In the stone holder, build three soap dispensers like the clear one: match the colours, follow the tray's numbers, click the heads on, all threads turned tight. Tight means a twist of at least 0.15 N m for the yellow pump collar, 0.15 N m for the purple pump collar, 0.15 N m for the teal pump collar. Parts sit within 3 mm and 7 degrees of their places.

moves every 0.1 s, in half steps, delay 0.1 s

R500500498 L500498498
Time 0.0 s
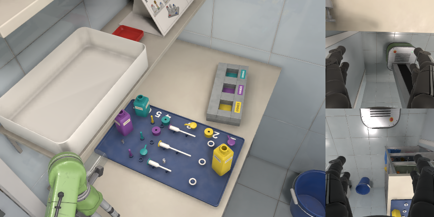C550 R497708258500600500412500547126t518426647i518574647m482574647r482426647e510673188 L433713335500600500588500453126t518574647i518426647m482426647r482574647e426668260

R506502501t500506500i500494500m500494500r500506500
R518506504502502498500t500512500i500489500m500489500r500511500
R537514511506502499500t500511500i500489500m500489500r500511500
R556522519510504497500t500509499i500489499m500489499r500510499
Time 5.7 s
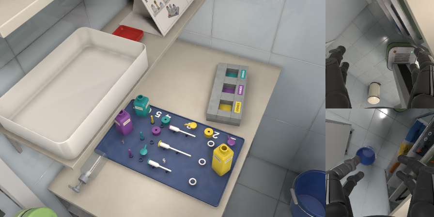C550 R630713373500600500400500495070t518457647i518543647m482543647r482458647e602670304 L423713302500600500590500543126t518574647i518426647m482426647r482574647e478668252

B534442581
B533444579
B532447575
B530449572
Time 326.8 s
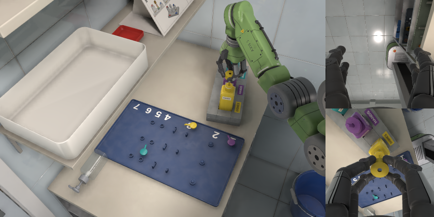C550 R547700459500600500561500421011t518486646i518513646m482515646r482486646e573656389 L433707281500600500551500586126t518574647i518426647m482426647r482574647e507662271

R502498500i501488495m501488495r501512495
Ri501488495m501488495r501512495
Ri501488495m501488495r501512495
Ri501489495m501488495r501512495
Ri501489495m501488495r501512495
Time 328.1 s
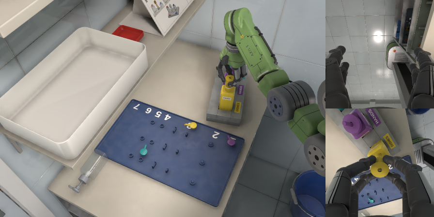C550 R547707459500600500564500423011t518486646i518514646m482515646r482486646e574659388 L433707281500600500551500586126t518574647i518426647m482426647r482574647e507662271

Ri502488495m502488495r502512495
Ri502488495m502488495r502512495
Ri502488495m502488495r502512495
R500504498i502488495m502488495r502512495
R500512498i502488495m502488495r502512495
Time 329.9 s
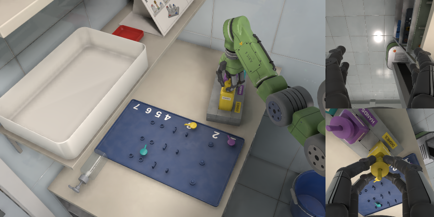C550 R547714459500600500546500411011t518486646i518514647m482515646r482486646e574664388 L433707281500600500551500586126t518574647i518426647m482426647r482574647e507662271

R500498498500608500500i502488495m502488495r502511495
R500498498500608500500i502488496m502488496r502511496
R502500498500608500500i502488496m502489496r502511496
R502500500500608500500i502488496m502489496r502511496
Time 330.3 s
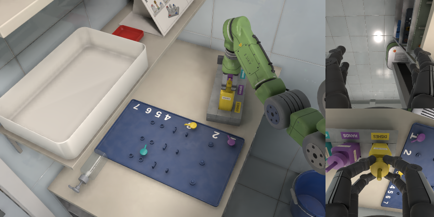C550 R547714459500600500468500405011t518486646i518514646m482515646r482486646e573669388 L433707281500600500551500586126t518574647i518426647m482426647r482574647e507662271

R502498498500610500500i502488495m502488495r502511495
R500498498500608500500i502488495m502488495r502511496
R500500498500608500500i502488495m502488495r502511496
R502500498500608500500i502488495m502489496r502511496e497508506
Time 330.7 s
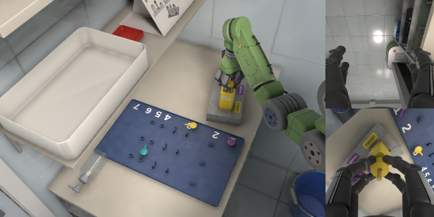C550 R547714459500600500410500457011t518486646i518513647m482515646r482486646e573673389 L433707281500600500551500586126t518574647i518426647m482426647r482574647e507662271

R502498498500608500500i502489495m502489495r502511495e500500502
R502498498500608500500t499509496i502489495m502489495r502511495e500498500
R502498498500608500500i502489496m502489496r502511496
R502498498500608500500i502488496m502489496r502511496e500504504
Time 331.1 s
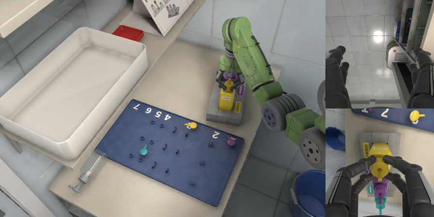C550 R547714459500600500406500535011t518486646i518514646m482515646r482486646e573674390 L433707281500600500551500586126t518574647i518426647m482426647r482574647e507662271

R502498498502610500500i502488496m502488496r502511496e500500502
R502498498502610500500i502488496m502488496r502511496e500496498
R500500498500608500500i502488495m502488496r502511496
R502500498500608500500i502488495m502488495r502511496
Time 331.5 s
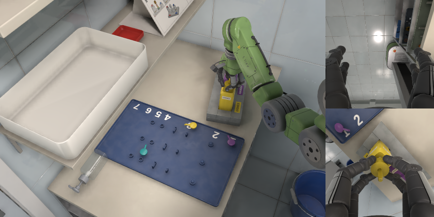C550 R547714459500600500460500592011t518486646i518514647m482515646r482486646e573674390 L433707281500600500551500586126t518574647i518426647m482426647r482574647e507662271

R502498498500586500500t500504498i501494498m501494498r501505498
R502498498500542500500t500501500i500500501m500499500r500501500
Rt500499500i500501500m500501500r500499500
Rt500499500i500502500m500502500r500499500
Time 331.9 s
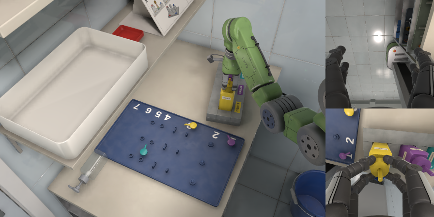C550 R547714459500600500517500598013t519486646i518514647m482515646r482485646e573676391 L433707281500600500551500586126t518574647i518426647m482426647r482574647e507662271

R502500498500500500500t500498500m500502500r500498500
Rt500497500i500503500m500503500r500497500
Rt500493500i500508500m500507500r500493500
R500498498t500493500i500509500m500505500r500492500
Rt500496500i500505500r500495500
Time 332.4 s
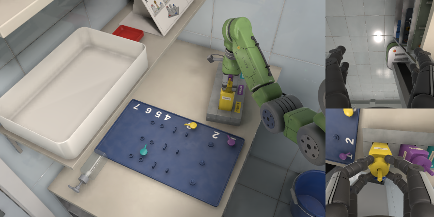C550 R547714459500600500518500598024t519480646i518520647m482521646r482480646e573676391 L433707281500600500551500586126t518574647i518426647m482426647r482574647e507662271

hold
R502498498500476500500
R502498498500434500500
R502498498500406500500
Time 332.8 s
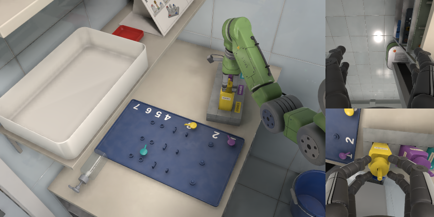C550 R547714459500600500511500599030t519477646i518524647m482523646r482477646e573676391 L433707281500600500551500586126t518574647i518426647m482426647r482574647e507662271

R500498498500396500500
R500500498500394500500
R502498498500394500500
R502498498500396502500
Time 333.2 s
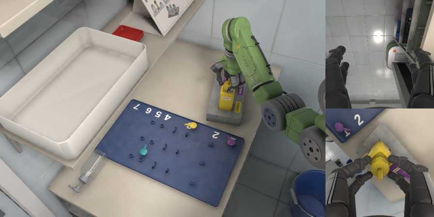C550 R547714459500600500441500581030t519477646i518524647m482523646r482477646e573673390 L433707281500600500551500586126t518574647i518426647m482426647r482574647e507662271

R502498498500396502500
R502498498500394500500
R502500498500394500500
R500498498500394500500
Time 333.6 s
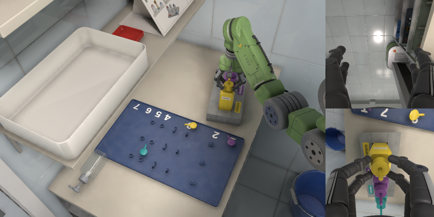C550 R547714459500600500401500516030t519477646i518524647m482523646r482477646e573670389 L433707281500600500551500586126t518574647i518426647m482426647r482574647e507662271

R500498498502394500500
R500498498502394500500
R502498498500396500500
R502498498500396500500
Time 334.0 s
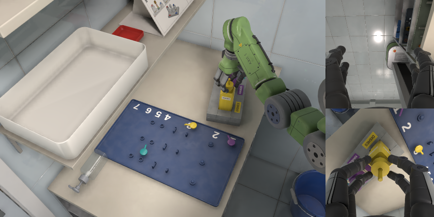C550 R547714459500600500419500442030t519477646i518524647m482523646r482477646e574667388 L433707281500600500551500586126t518574647i518426647m482426647r482574647e507662271

R502500498500394500500
R502498498500394500500
R502498498500394500500
R500498498500394500500
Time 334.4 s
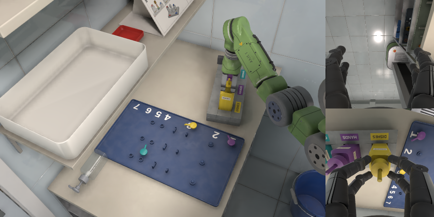C550 R547714459500600500483500401030t519477646i518524647m482523646r482477646e574663388 L433707281500600500551500586126t518574647i518426647m482426647r482574647e507662271

R502498498500394500500
R502498498500394500500
R502498498502396500500
R500498498500394502500
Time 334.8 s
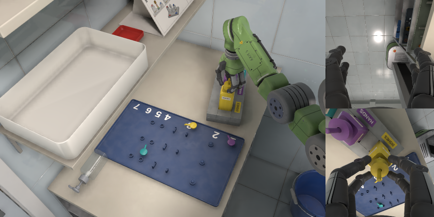C550 R547714459500600500566499425030t519477646i518524647m482523646r482477646e574659387 L433707281500600500551500586126t518574647i518426647m482426647r482574647e507662271

R500498498500394502500e500498502
R502498498502418500500
R502500498500460500500
hold
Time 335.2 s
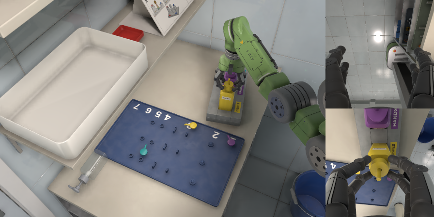C550 R547714459500600500598500480030t519477646i518524647m482523646r482477646e574658387 L433707281500600500550500586126t518574647i518426647m482426647r482574647e507662271

R502498498500500500500
Rt500504500i500494500m500495500r500505500
hold
Rt500504500i500494499
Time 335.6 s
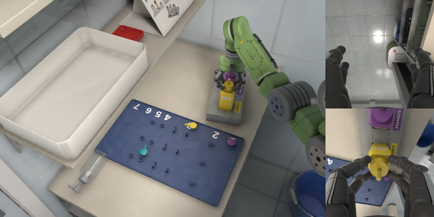C550 R547714459500600500598500481029t519478646i518523647m482522646r482477646e574658387 L433707281500600500551500586126t518574647i518426647m482426647r482574647e507662271

Rt500504500i500494499m500495500r500505500
Rt500504500i500494500m500495500r500505500
Rt500504500m500495500
Rt500501500i500499500m500499500r500501500
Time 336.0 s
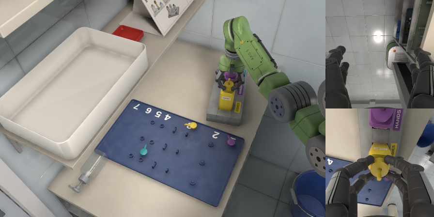C550 R547714459500600500598500481016t519483647i518515647m482516647r482483647e574658387 L433707281500600500551500586126t518574647i518426647m482426647r482574647e507662271

Rt500503499i500495498m500494498r500506498
Rt500507497i500490495m500489495r500511495
Rt500509496i500487494m500487494r500514494
R502500498500522500500m500488495r500513495
R502498498500564500500i500489496
R502498498500594500500
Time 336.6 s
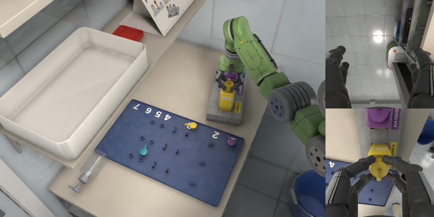C550 R547714459500600500595500469012t519485646i518513646m482514646r482485646e574659387 L433707281500600500551500586126t518574647i518426647m482426647r482574647e507662271

R500498498500606500500
R500500498500606500500
R500500498500606500500
R502498498500606500500
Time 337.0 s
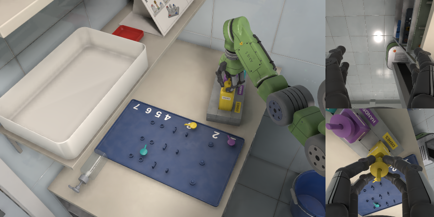C550 R547714459500600500538500407012t519485646i518513646m482514646r482485646e574664387 L433707281500600500551500586126t518574647i518426647m482426647r482574647e507662271

R502498498500606500500
R502498498500606500500
R502500498500606500500
R502500498500606500500
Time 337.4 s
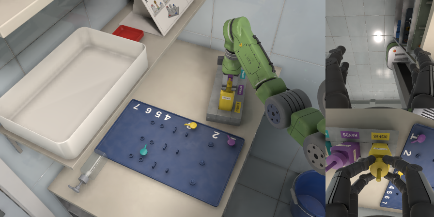C550 R547714459500600500462500408012t519485646i518513646m482514646r482485646e574668388 L433707281500600500551500586126t518574647i518426647m482426647r482574647e507662271

R500498498500606500500
R500498498500606500500
R502500498500606500500
R502500498500606500500
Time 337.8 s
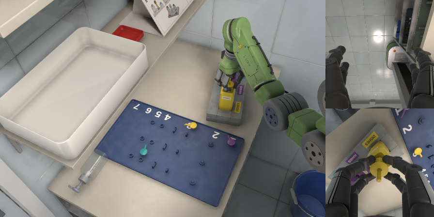C550 R547714459500600500412500453012t519485646i518513646m482514646r482485646e573671389 L433707281500600500551500586126t518574647i518426647m482426647r482574647e507662271

R502498500500606500500
R502498498500606500500
R502498498500604500500e498504504
R502500498500604500500e500494502 Le498500500
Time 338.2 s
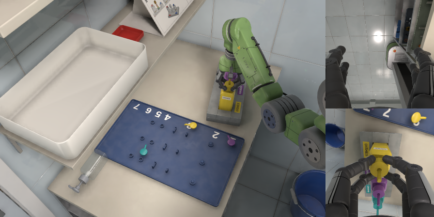C550 R547714459500600500404500529012t519485646i518513646m482514646r482485646e573675390 L433707281500600500551500586126t518574647i518426647m482426647r482574647e507662271

R500498498500606500500
R502498498500606500500
R502498498500606500500
R502500498500606500500
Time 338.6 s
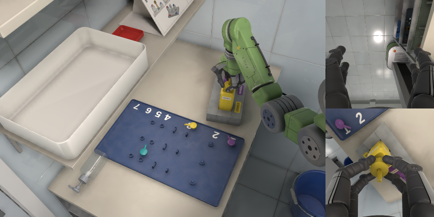C550 R547714459500600500453500588012t519485646i518513646m482514646r482485646e573676390 L433707281500600500551500586126t518574647i518426647m482426647r482574647e507662271

R502500498500606500500
R502498498502582500500
R502498498502540500500
hold
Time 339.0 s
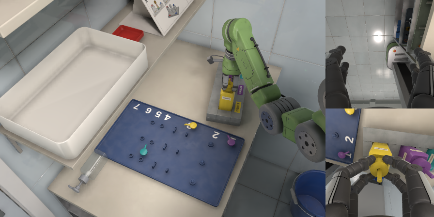C550 R547715459500600500516500599012t519485646i518513646m482514646r482485646e572679391 L433707281500600500551500586126t518574647i518426647m482426647r482574647e507662271

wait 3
Rt500504499i500494498m500494498r500506498
Rt500499500i500499500m500499500r500501500
Ri500501500m500501500r500499500
Rt500499500i500502500m500502500r500499500
Rt500498500i500502500m500502500r500498500
Rt500497500i500503500m500503500r500497500
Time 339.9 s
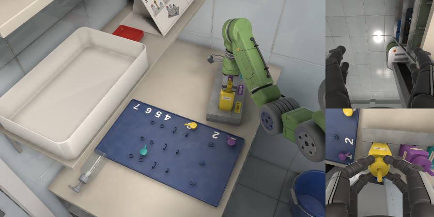C550 R547715459500600500517500598016t519483646i518515646m482516646r482483646e572679391 L433707281500600500551500586126t518574647i518426647m482426647r482574647e507662271

Rt500494500i500508500m500506500r500494500
Ri500508500
Rt499497500i500505500m500504500
hold
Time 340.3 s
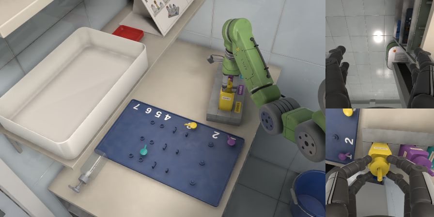C550 R547715459500600500517500598029t519477646i518523646m482522646r482478646e572679391 L433707281500600500551500586126t518574647i518426647m482426647r482574647e507662271

R500498498500476500500
R500498498500434500500
R502498498500402500500
R502498498500392500500
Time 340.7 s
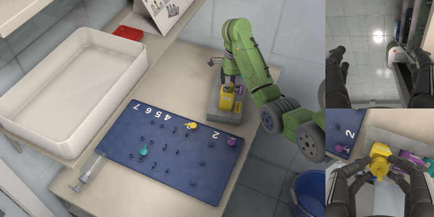C550 R547715459500600500486500599029t518477646i518523646m482522646r482477646e572679391 L433707281500600500551500586126t518574647i518426647m482426647r482574647e507662271

R502498498500390500500
R500498498500390500500
R500500498500390500500
R502500498500390500500
